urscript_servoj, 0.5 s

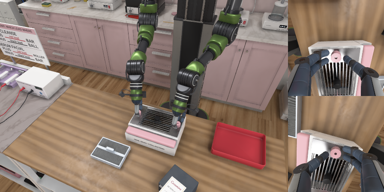R joints -12 4 79 9 -44 167, 540 -108 112, 0 0 -100, -93 -37 0, 34, tips 0 -27 145, 12 25 146, -12 24 146. L joints -16 4 79 -9 -44 -166, 538 104 111, 1 0 -100, 99 -11 1, 35, tips 0 27 145, 12 -25 146, -12 -25 146. Torso joints 842. Base. Camera 1162 241 887, -65 -32 -69, -40 91 -5
servoj([-0.2168, 0.0772, 1.3777, 0.1522, -0.7703, 2.9080]) # right
rq_move(186) # right
set_thumb([0.000, -0.027, 0.145]) # right
set_index([0.012, 0.025, 0.146]) # right
set_middle([-0.012, 0.024, 0.146]) # right
servoj([-0.2768, 0.0710, 1.3827, -0.1562, -0.7615, -2.9043]) # left
rq_move(185) # left
set_thumb([0.000, 0.027, 0.145]) # left
set_index([0.012, -0.025, 0.146]) # left
set_middle([-0.012, -0.025, 0.146]) # left
set_torso([0.842])
set_base([0.000, 0.000, 0.0000])

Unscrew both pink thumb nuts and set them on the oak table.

servoj([-0.2221, 0.0778, 1.3684, 0.1288, -0.7554, 2.9302]) # right
rq_move(215) # right
set_thumb([0.000, -0.016, 0.145]) # right
set_index([0.012, 0.014, 0.146]) # right
set_middle([-0.012, 0.014, 0.146]) # right
servoj([-0.2701, 0.0746, 1.3722, -0.1361, -0.7578, -2.9260]) # left
rq_move(215) # left
set_thumb([0.000, 0.016, 0.145]) # left
set_index([0.012, -0.014, 0.146]) # left
set_middle([-0.012, -0.014, 0.146]) # left
set_base([0.000, 0.000, -0.0002])
